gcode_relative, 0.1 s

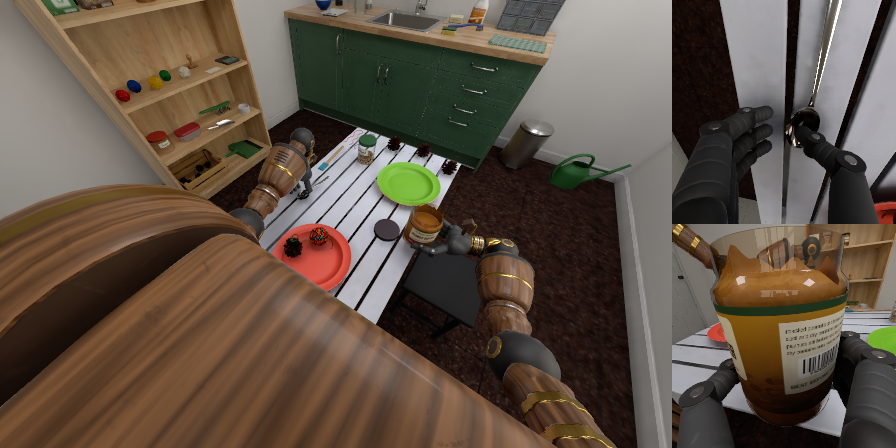R 585 49 89, -26 96 -7, 97 26 0, 83, tips 0 -50 145, 23 52 147, 0 51 147, -23 51 147. L 563 528 26, -9 16 -98, -5 -99 -15, 25, tips 0 22 145, 23 -21 146, 0 -21 147, -23 -21 146. Camera 111 41 674, 49 33 -80, 56 -83 0

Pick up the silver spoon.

T1 G91 G1 X0.0 Y0.0 Z0.0 A0.0 B0.0 C0.0 S68.4
T2 G91 G1 X6.0 Y-2.8 Z-0.2 A0.0 B0.0 C0.0 S25.9
